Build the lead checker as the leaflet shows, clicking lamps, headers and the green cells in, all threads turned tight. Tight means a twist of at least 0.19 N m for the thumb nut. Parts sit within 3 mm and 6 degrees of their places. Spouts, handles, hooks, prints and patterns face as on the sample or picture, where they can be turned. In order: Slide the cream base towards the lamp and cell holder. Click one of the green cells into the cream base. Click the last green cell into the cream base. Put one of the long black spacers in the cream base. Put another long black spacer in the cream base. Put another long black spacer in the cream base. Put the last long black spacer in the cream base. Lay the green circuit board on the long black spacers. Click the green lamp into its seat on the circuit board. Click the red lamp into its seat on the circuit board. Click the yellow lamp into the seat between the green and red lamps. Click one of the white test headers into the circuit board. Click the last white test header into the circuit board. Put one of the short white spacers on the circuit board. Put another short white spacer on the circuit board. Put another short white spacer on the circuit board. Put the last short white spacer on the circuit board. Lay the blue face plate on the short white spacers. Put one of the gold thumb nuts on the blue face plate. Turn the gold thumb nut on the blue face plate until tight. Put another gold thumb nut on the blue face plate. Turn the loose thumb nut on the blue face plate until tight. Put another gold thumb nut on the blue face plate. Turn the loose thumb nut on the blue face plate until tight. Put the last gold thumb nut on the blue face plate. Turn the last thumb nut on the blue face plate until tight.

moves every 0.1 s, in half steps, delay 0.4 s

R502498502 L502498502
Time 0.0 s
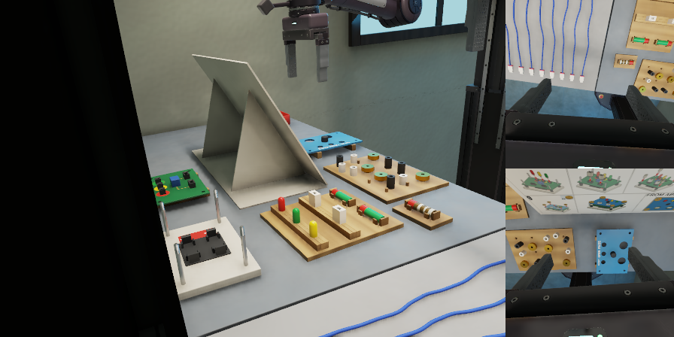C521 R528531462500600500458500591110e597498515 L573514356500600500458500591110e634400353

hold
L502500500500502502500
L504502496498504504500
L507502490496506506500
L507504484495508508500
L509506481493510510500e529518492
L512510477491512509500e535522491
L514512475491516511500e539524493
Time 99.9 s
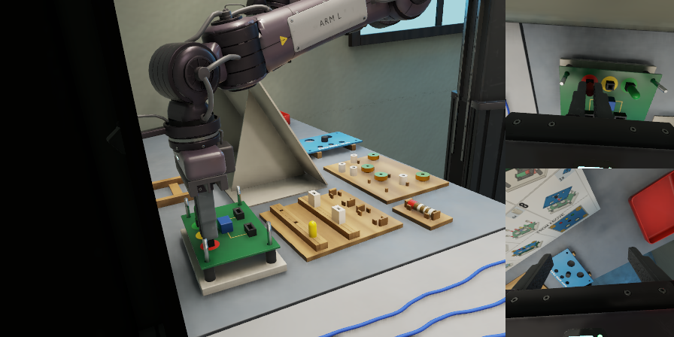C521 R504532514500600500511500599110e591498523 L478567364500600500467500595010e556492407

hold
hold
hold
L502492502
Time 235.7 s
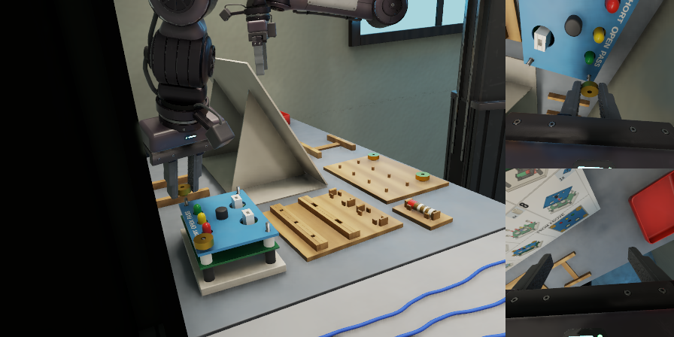C521 R505531514500600500511500599110e591498523 L467560386480594529417500444024e544453364

L504496502500410502500
L504498500500402502500e508512501
L502498502500396500500
L502498504500392500500
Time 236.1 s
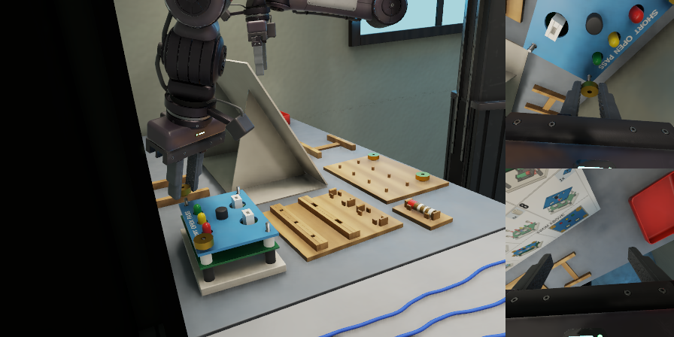C521 R504532514500600500511500599110e591498523 L467560386473594520442500419024e548453362

L502498502498390500500
L502498500498392500500
L502498502498396500500
L504496502500400500500
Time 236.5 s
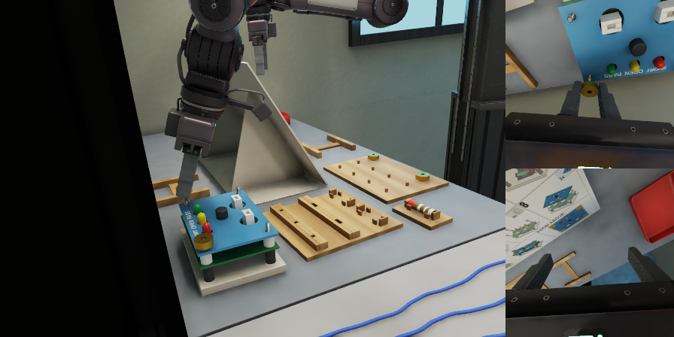C521 R505531514500600500511500599110e591498523 L467560386466594496514500401024e551456361

L504496502500404500500
L504498500498410500500
L504498502498422500500
L504498502500452500500
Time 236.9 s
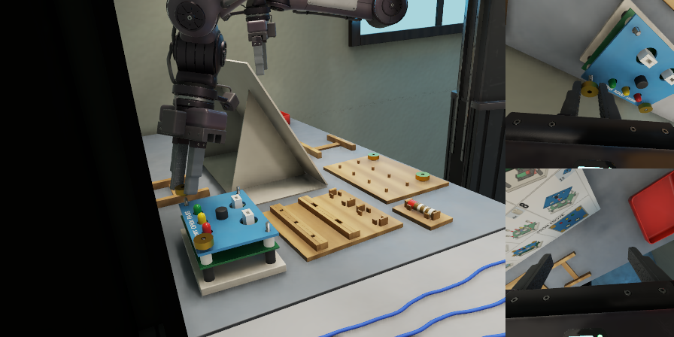C521 R504531514500600500511500599110e591498523 L467560386480594472581500441024e545465371

L504496502
hold
hold
hold
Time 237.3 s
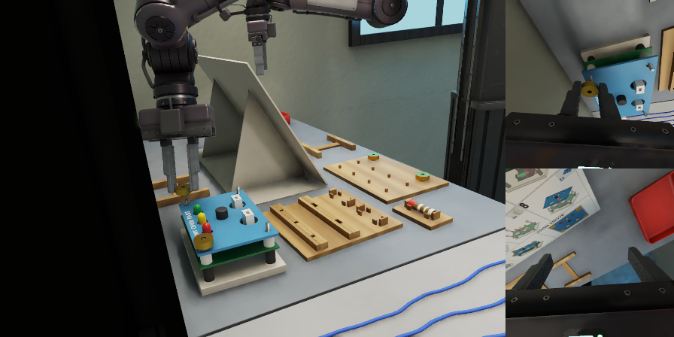C521 R504532514500600500511500599110e591498523 L467560386501594466600499500024e537470385

hold
hold
hold
L504496502
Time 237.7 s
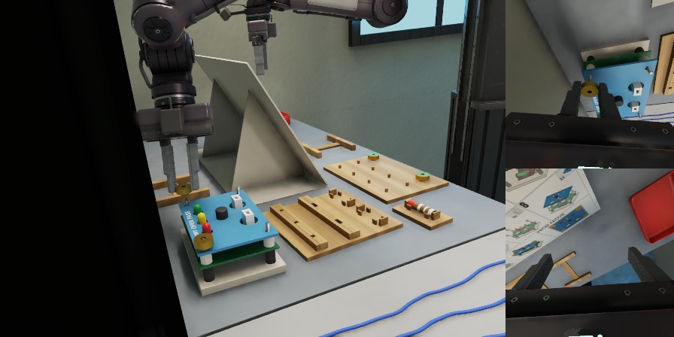C521 R505531514500600500511500599110e591498523 L467560386501594466600500503024e536470387

hold
hold
hold
L502500502
L502504502
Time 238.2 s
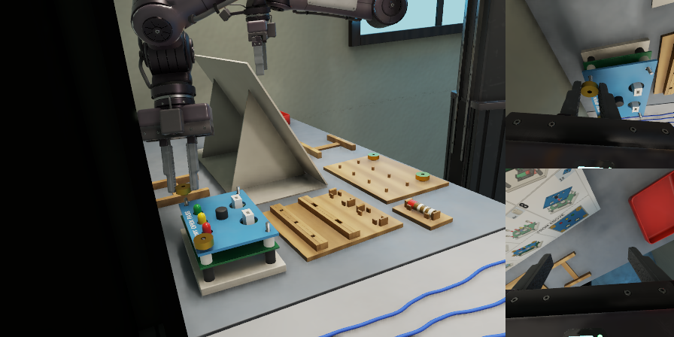C521 R504531514500600500511500599110e591498523 L467560386501594466600499503024e536470387

L504506502
L504508500
L502514500
L502514502
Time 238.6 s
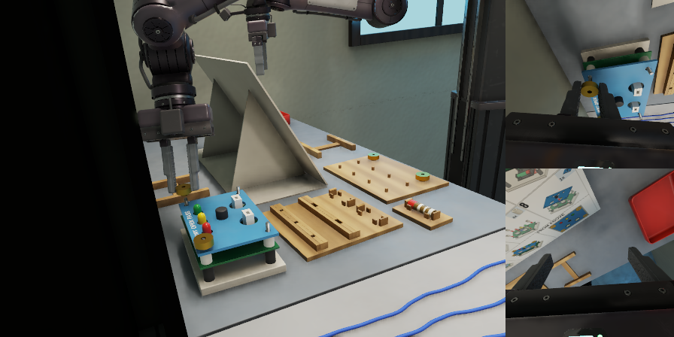C521 R504531514500600500511500599110e591498523 L467560386501594466600499503024e536470387

L502508502
L502500502500500502500
hold
hold
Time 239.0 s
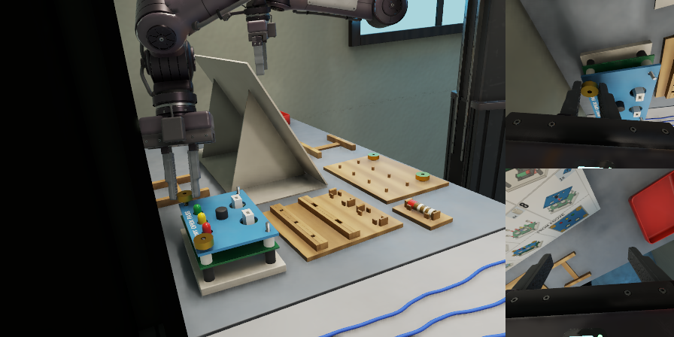C521 R504531514500600500511500599110e591498523 L467563386502594466600499503024e536471388

L500500500500546502500
L500500500500594500500
L502500500500612500500
L502500500500614500500
L502500502500614498500
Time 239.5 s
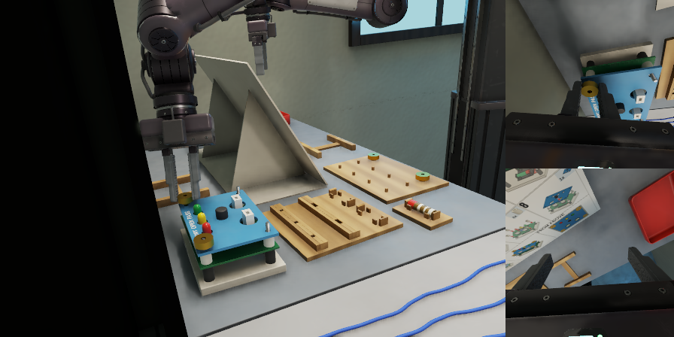C521 R504531514500600500511500599110e591498523 L467564386501594466600500503023e536471388

L504500502500614498500
L504500502500614500500
L504500500500614498500
L504500500500614498500
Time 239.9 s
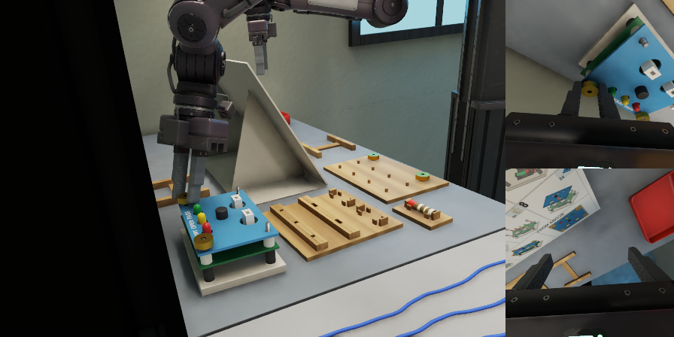C521 R505531514500600500511500599110e591498523 L467564386476594475573500432023e545465371

L504502500498614500500
L504502500498612500500
L504500500498604500510
L504500498498566500508
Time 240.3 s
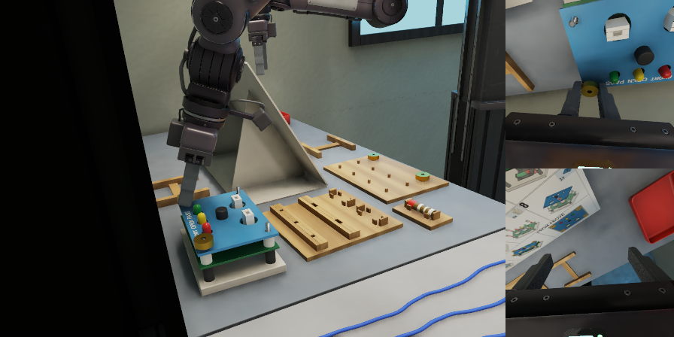C521 R505531514500600500511500599110e591498523 L467564386466594502496500400023e549456362

hold
hold
hold
L502498502500500500500
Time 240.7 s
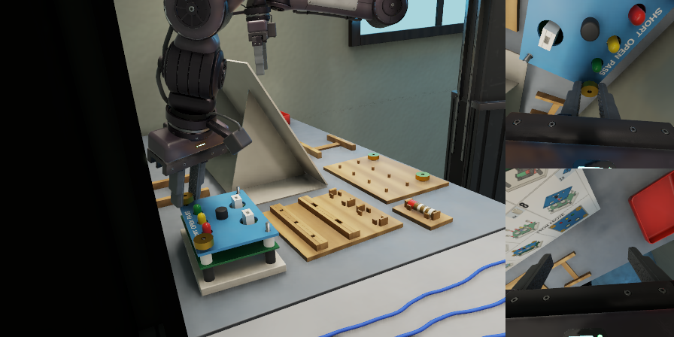C521 R504531514500600500511500599110e591498523 L467564386478594526423500436023e543453365

L502498504500492500500
L502498504500452500500
L504498502500410500500
L504496500498392502500
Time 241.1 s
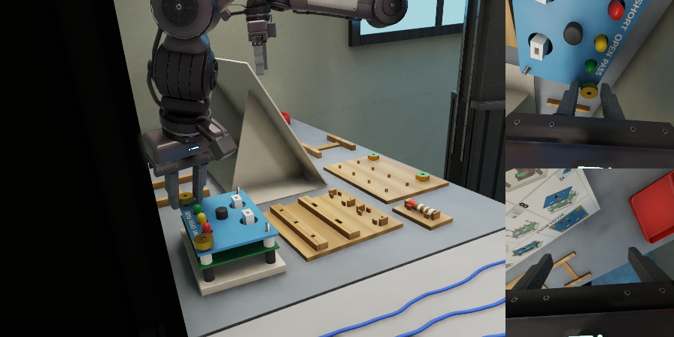C521 R505531514500600500511500599110e591498523 L467564386481594528417500444031e541453366

L502496500498388502500
L502498502500386502500
L500498504500386500500
L500498502500388500500
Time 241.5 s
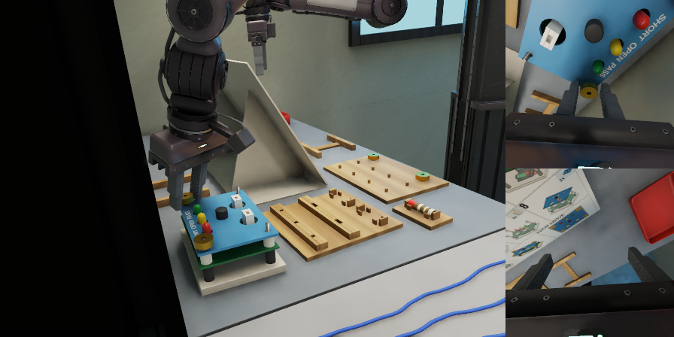C521 R504532514500600500511500599110e591498523 L467564386473594520442501419031e547454363

L502498500500388500500
L504498500498388500500
L502498500498388500500
L502498500498386500500
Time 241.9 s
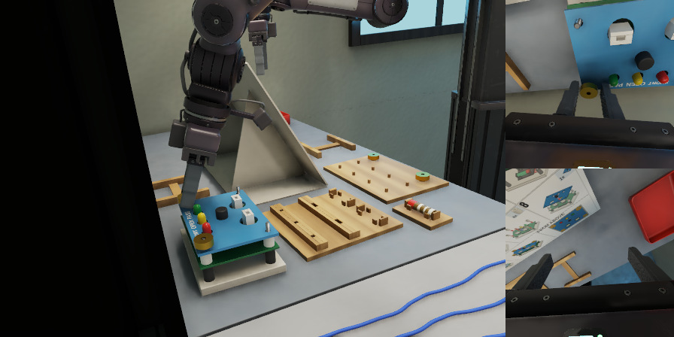C521 R505531514500600500511500599110e591498523 L467564386467594492524500403031e549459364

L504498502498394500469
L506498506500436500500
L506498504500478500500
L504496498
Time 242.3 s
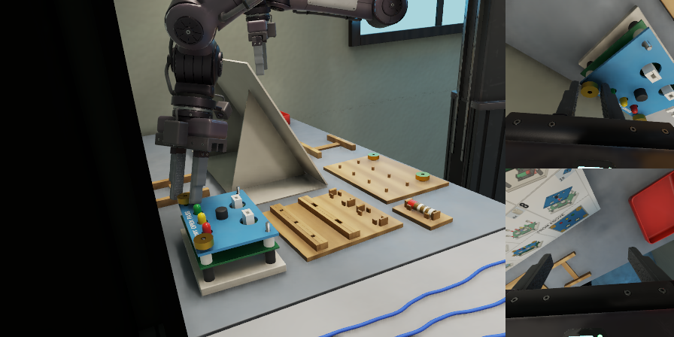C521 R504531514500600500511500599110e591498523 L467564386484594470589500454031e542468377

hold
hold
L502496500500508502500
L500494498500548502500
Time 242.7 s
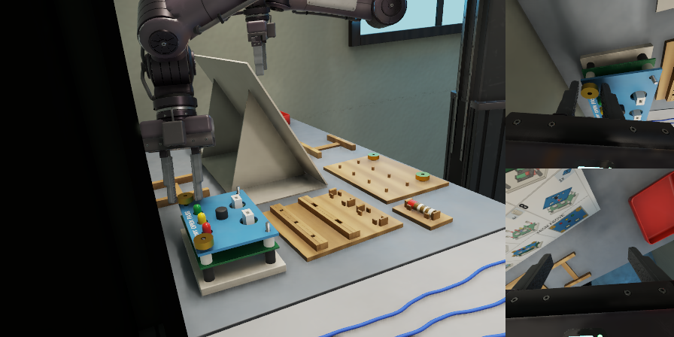C521 R504532514500600500511500599110e591498523 L467564386502594466600499504026e536471388

L500494498500590500500
L500496500500610500500
L502496500500614500500
L502496500500614500500
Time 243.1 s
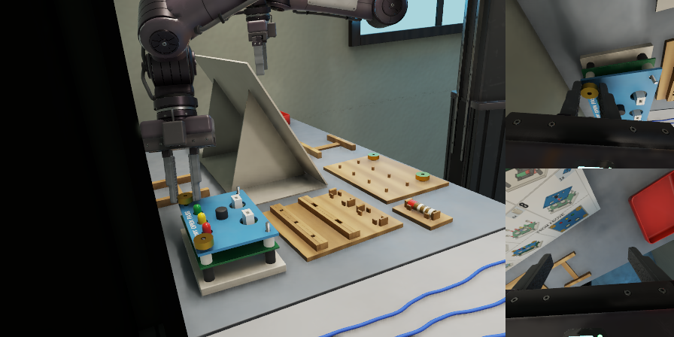C521 R504531514500600500511500599110e591498523 L467564386501594466600500501024e536471387

L504496500500612500500
L504496500500612500500
L504496500500614500500
L504496500500614500500
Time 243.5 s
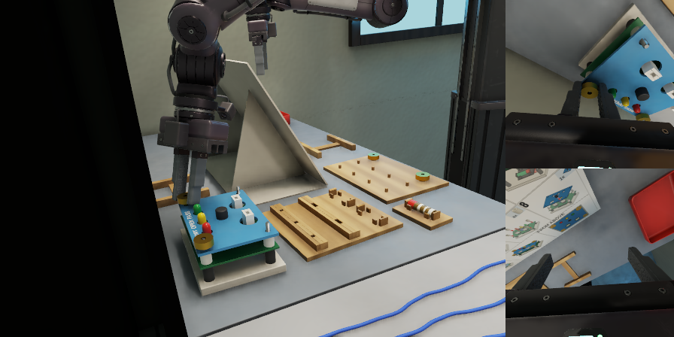C521 R505531514500600500511500599110e591498523 L467564386477594475573500432023e545465371

L504496500500614500500
L504496500500614500500
L504496500500606500510
L504494500500564500508
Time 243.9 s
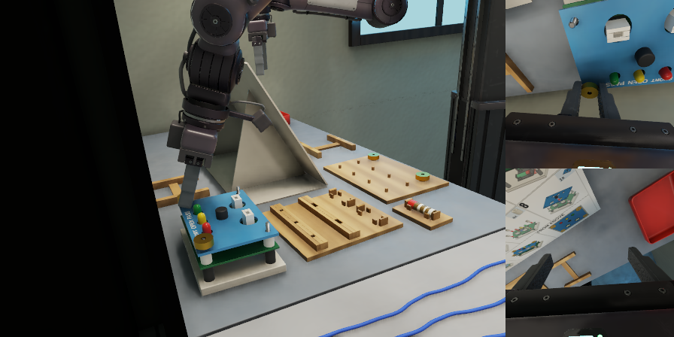C521 R504531514500600500511500599110e591498523 L467564386466594502496500400023e549456362

L504494498500522500500
hold
hold
hold
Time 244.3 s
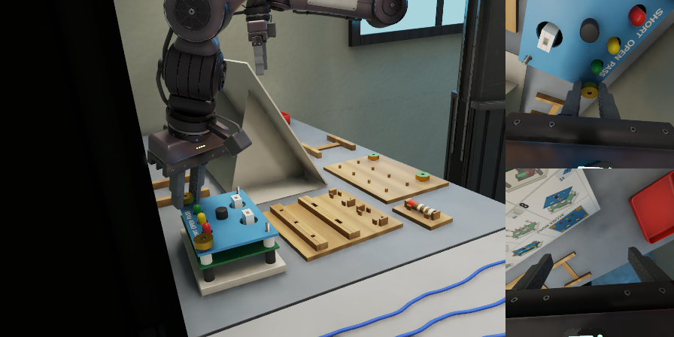C521 R504531514500600500511500599110e591498523 L467564386478594526423500436023e543453365

L500498504500492500500
L500500504498454500500
L502500502498410500500
L504498502500390502500
